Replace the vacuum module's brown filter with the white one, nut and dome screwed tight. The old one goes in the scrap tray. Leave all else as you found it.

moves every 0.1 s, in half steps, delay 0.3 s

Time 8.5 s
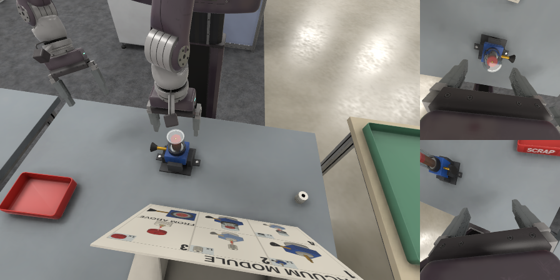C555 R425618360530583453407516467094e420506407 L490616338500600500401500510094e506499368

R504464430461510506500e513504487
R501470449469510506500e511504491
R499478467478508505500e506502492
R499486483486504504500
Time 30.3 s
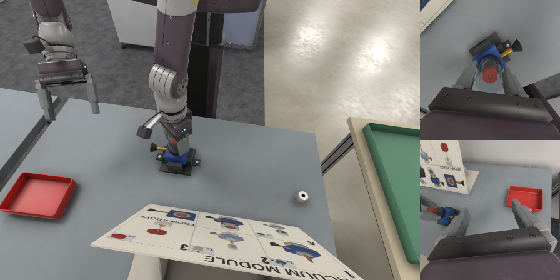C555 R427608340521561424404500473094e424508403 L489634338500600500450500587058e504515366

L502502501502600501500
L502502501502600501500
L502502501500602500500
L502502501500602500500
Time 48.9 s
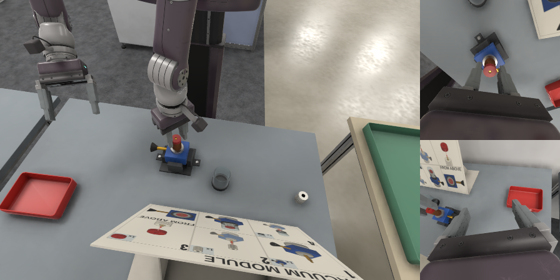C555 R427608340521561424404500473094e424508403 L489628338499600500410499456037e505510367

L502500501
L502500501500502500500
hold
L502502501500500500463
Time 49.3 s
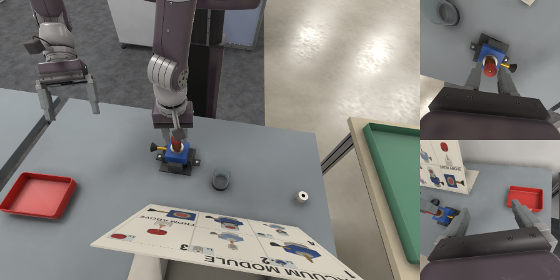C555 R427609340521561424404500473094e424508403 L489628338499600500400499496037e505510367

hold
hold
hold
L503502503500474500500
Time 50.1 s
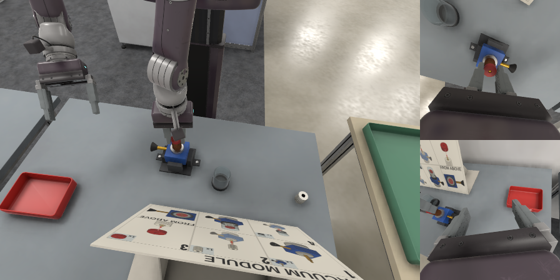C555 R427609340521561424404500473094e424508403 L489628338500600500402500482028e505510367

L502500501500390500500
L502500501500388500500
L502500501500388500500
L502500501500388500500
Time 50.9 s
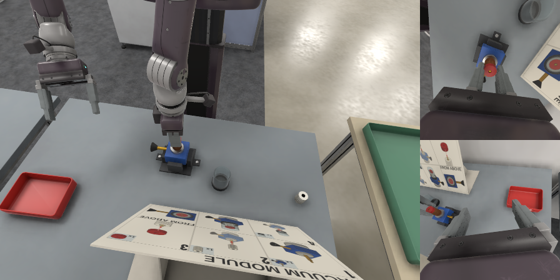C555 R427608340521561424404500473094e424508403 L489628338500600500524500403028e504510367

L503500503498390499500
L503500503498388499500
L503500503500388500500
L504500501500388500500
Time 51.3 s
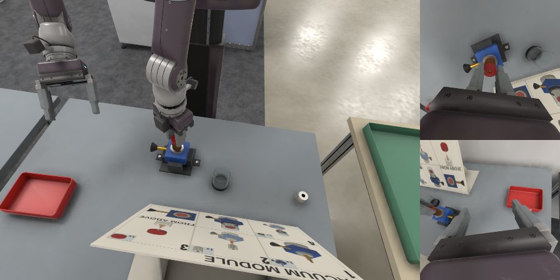C555 R427609340521561424404500473094e424508403 L489628338501600500592500461028e505510367

L503500503500388500500
L503500503501388498500
L503500503501390498500
L503500503501390498500
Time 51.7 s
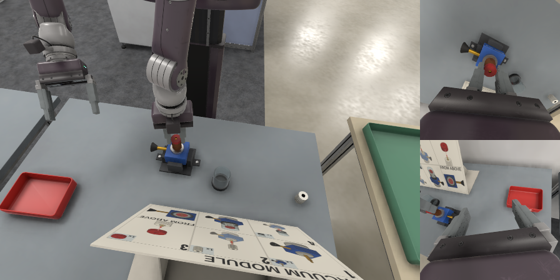C555 R427609340521561424404500473094e424508403 L489628338500600500595500532028e505510367

L503500503501388498500
L503500503501388498500
L503500503500390500500
L503500503500390500500
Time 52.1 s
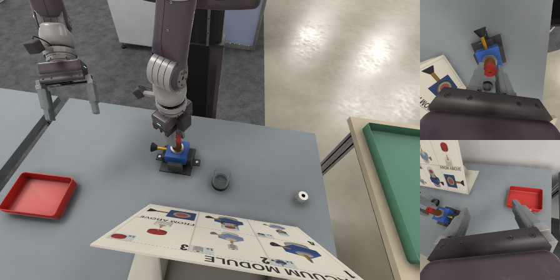C555 R427609340521561424404500473094e424508403 L489628338500600501540499591028e505510367

L503500503501388498500
L503500503501406498500
L503500503500436500500
L503500503500466500500
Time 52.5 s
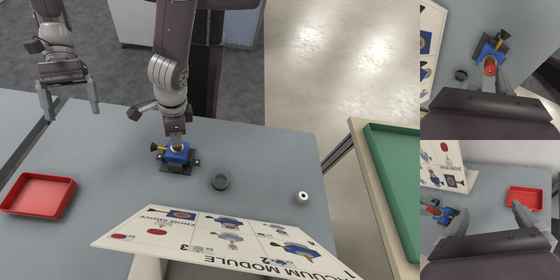C555 R427609340521561424404500473094e424508403 L489628338499600500460499592028e505510367

hold
hold
hold
L503500503500500500510
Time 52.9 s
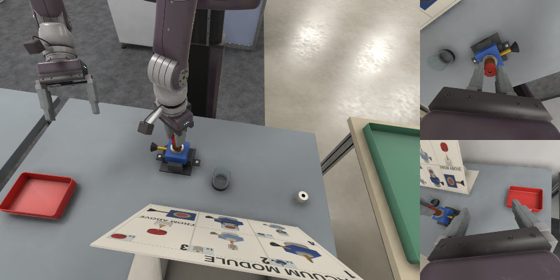C555 R427609340521561424404500473094e424508403 L489628338499600500427499568028e505510367

L503500503500500500509
hold
hold
L502502501500524500500
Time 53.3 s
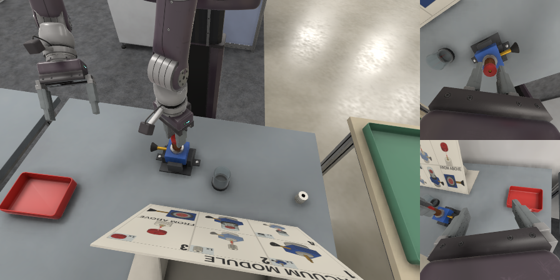C555 R427608340521561424404500473094e424508403 L489628338499600500427499568037e505510367

L502502501500568500500
L502502501500600500500
L502502501500610500500
L502502501500610500500
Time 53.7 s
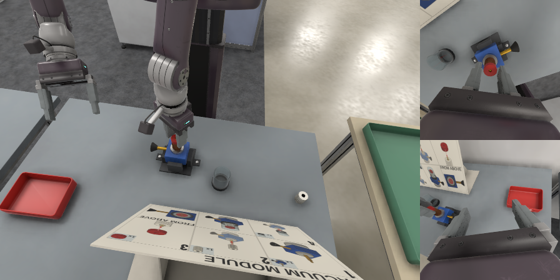C555 R427609340521561424404500473094e425508403 L489628338500600500444500583037e505510367

L502500501500612500500
L502500501502612501500
L503502503502612501500
L503502503500610500500
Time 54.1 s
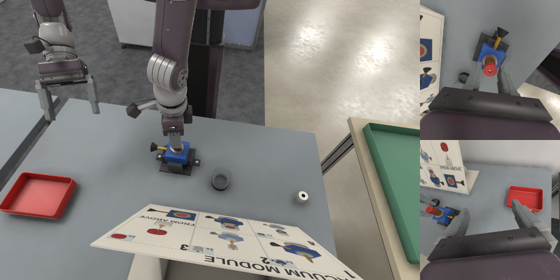C555 R427608340521561424404500473094e424508403 L489628338500600500512500599037e505510367

L502502501500612500500
L502502501500612500500
L502502501500610500500
L502500501500610500500
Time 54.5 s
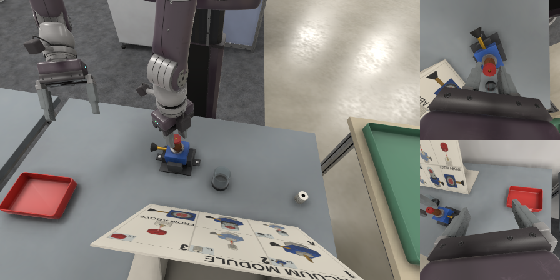C555 R427609340521561424404500473094e424508403 L489628338500600501581499558037e505510367

L502500501500612500500
L503502503500612500500
L503502503500612500500
L502502501500610500500
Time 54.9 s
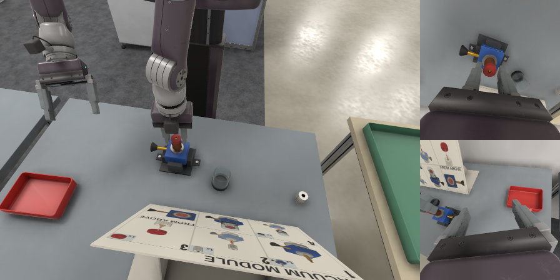C555 R427608340521561424404500473094e424508403 L489628338501600500595499470037e505510367

L502502501500610500500
L502502501500612500500
L502500501500612500500
L502500501500612500500
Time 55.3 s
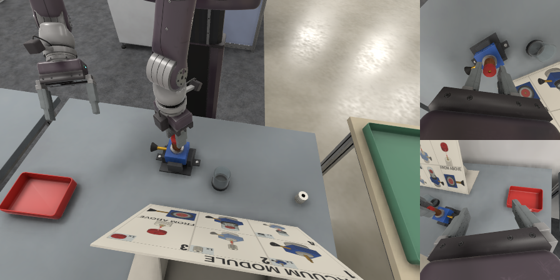C555 R427608340521561424404500473094e424508403 L489628338501600499542499409037e505510367

L502502501500610500500
L502502501500610500500
L502502501500612500500
L502502501500612500500
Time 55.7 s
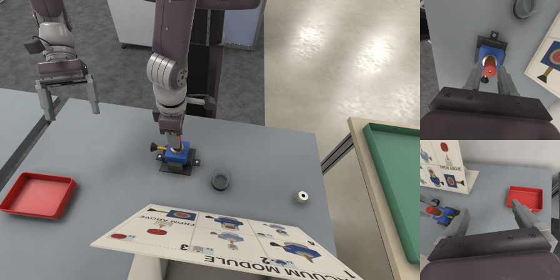C555 R427608340521561424404500473094e424508403 L489628338500600499462500407037e505510367

L502502501499612502500
L502500501500594503500
L502500501500564500500
L502502501500534500500
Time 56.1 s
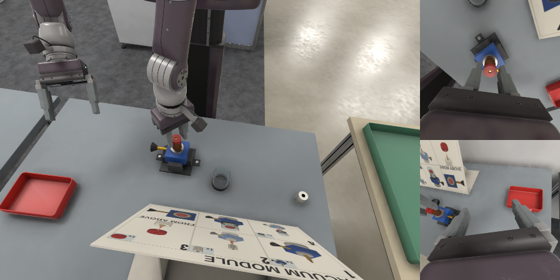C555 R427609340521561424404500473094e424508403 L489628338500600499406500465037e505510367

hold
hold
hold
L502500501500500500463
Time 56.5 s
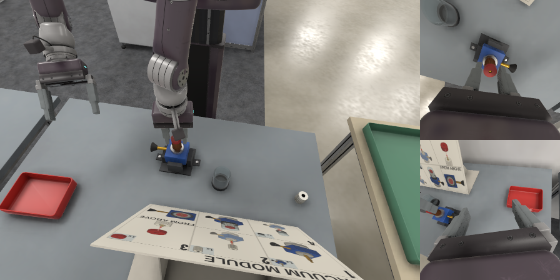C555 R427608340521561424404500473094e424508403 L489628338499600500400499496037e505511367

hold
hold
hold
L503500503500476500500
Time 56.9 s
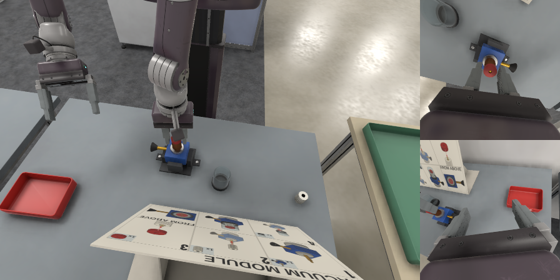C555 R427609340521561424404500473094e424508403 L489628338499600500400499496028e505511367

L503500503500432500500
L503500503500400500500
L502500501500390500500
L502500501500388500500
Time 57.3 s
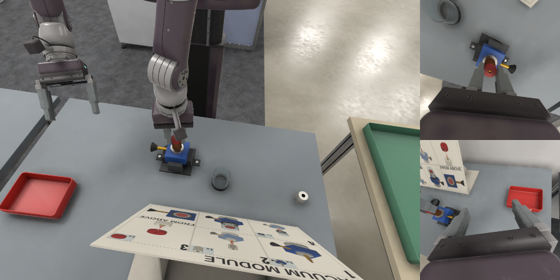C555 R427609340521561424404500473094e424508403 L489628338499600500404499474028e505510367

L502500501500388500500
L503500503498388499500
L503500503498390499500
L502500501500390500500
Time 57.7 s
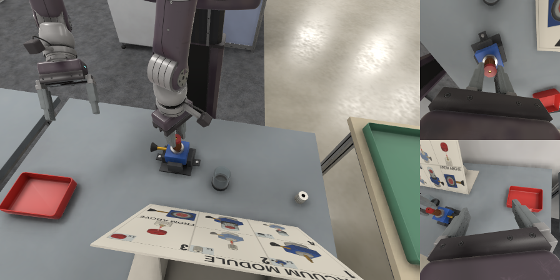C555 R427608340521561424404500473094e424508403 L489628338500600500454500411028e505510367

L502500501500388500500
L502500501500388500500
L503500503500388500500
L504500501500388500500
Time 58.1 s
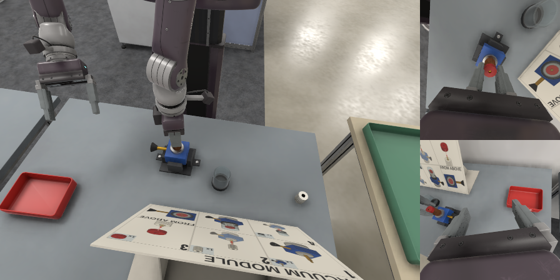C555 R427609340521561424404500473094e424508403 L489628338500600500534500406028e505510368

L504500501498388499500
L502500501498390499500
L502500501498388499500
L504500501500388500500
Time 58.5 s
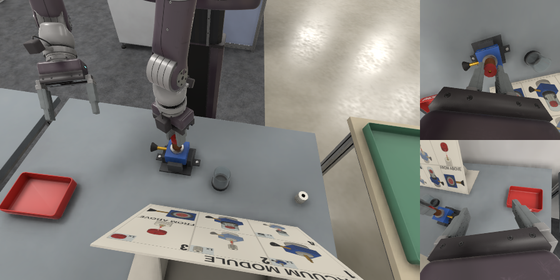C555 R427609340521561424404500473094e424508403 L489628338500600500596500472028e505511368

L504500501500388500500
L503500503500388500500
L503500503500390497500
L503500503501390498500
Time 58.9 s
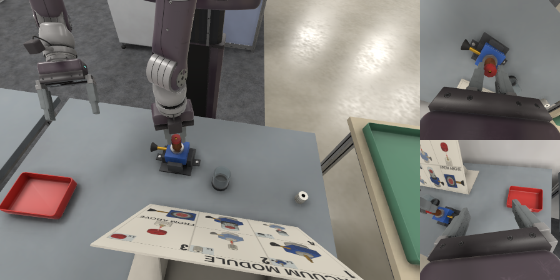C555 R427609340521561424404500473094e424508403 L489628338500600501591500542028e505511367

L503500503500388500500
L503500503500388500500
L503500503500388500500
L503500503501388498500
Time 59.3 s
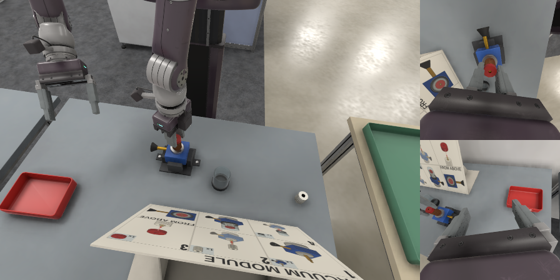C555 R427609340521561424404500473094e424508403 L489628338500600501531499595028e505511367

L503500503501388498500
L503500503500406500500
L503500503500438500500
L503500503500466500500
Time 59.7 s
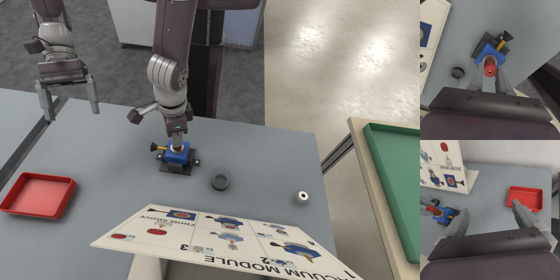C555 R427609340521561424404500473094e424508403 L489628338499600501450499587028e505511367

hold
hold
hold
L503500503500500500510
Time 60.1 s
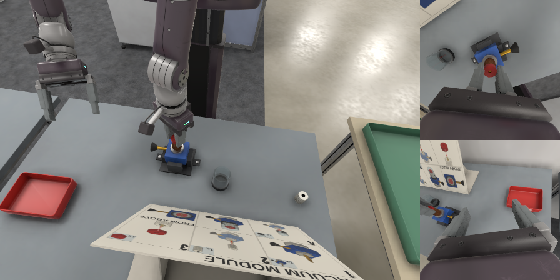C555 R427609340521561424404500473094e424508403 L489628338499600500426499568028e505510368

L503500503500500500509
hold
hold
L500502500500522500500
L502502501500564500500
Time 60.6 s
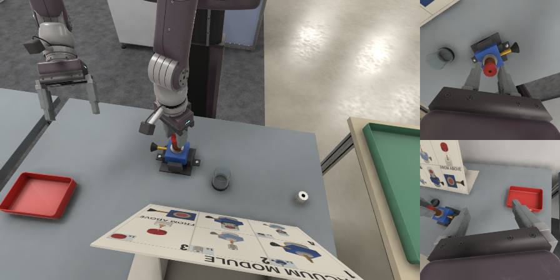C555 R427608340521561424404500473094e424508403 L489628338499600500426499568037e505510368

L502502501500592500500
L502502501500600500500
L502502501500602500500
L502500501500602500500
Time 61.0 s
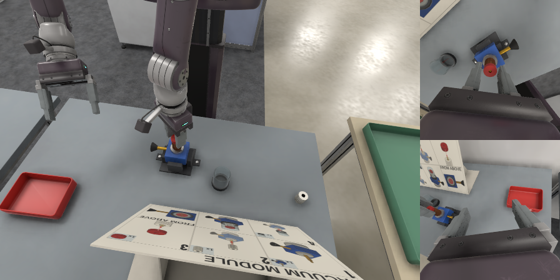C555 R427609340521561424404500473094e425508403 L489628338500600500450499587037e505510368

L502500501500602500500
L502502501502602501500
L503502503502602501500
L503502503500602500500
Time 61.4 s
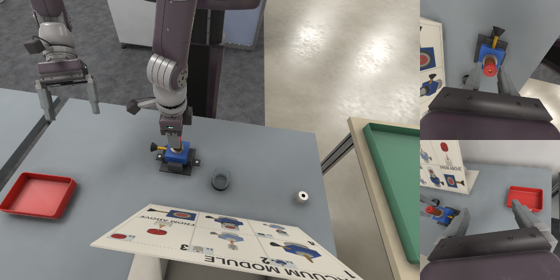C555 R427608340521561424404500473094e424508403 L489628338500600500523499597037e505511368

L502502501500602500500
L502502501500600500500
L502500501500602500500
L502500501500602500500
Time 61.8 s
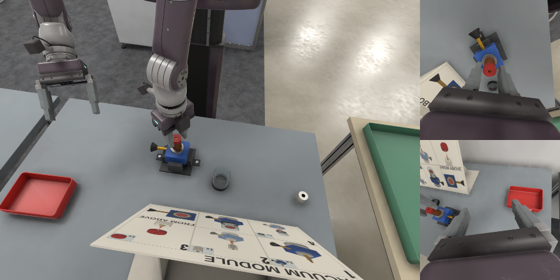C555 R427609340521561424404500473094e424508403 L489628338501600501584499555037e505511368

L502502501500602500500
L502502501500602500500
L502502501500602500500
L502500501500602500500
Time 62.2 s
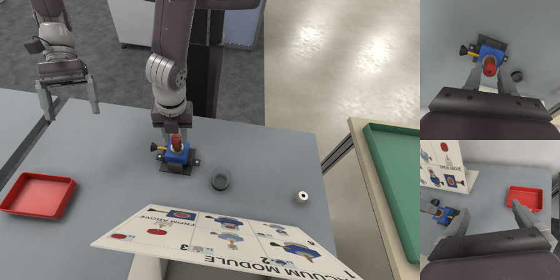C555 R427608340521561424404500473094e424508403 L489628338501600500598499483037e505511368

L503502503500586500500
L503502503500558500500
L502502501500532500500
hold
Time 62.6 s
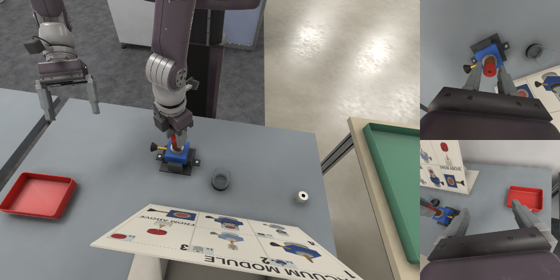C555 R427608340521561424404500473094e424508403 L489628338501600499555499416037e505511368

L502500501500502500500
hold
L503502503500500500463
hold
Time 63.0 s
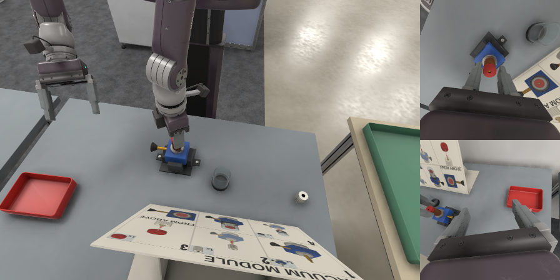C555 R427609340521561424404500473094e424508403 L489628338501600499542499409037e505511368

hold
hold
L502502501500476500500
L502500501500436500500
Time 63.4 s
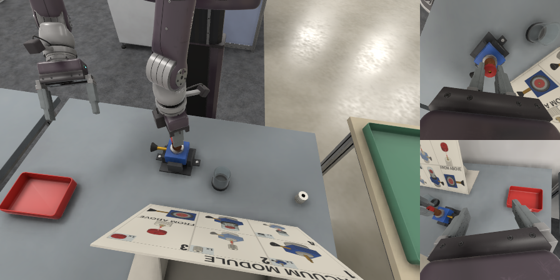C555 R427608340521561424404500473094e424508403 L489628338501600499542499409026e505511368

L502500501499406502500
L502500501499398502500
L502500501500396500500
L502500501500396500500
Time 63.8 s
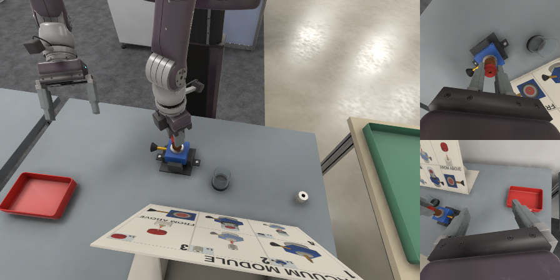C555 R427609340521561424404500473094e424508403 L489628338501600500574499433026e505511368

L503500500500396500500
L503500500500398500500
L504500501498396499500
L503500503498396499500
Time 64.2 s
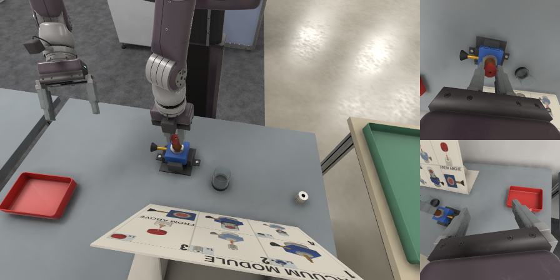C555 R427608340521561424404500473094e424508403 L489628338501600501600499504026e505511368

L503500503498396499500
L504500501500396500500
L504500501500396500500
L503500503498396499500
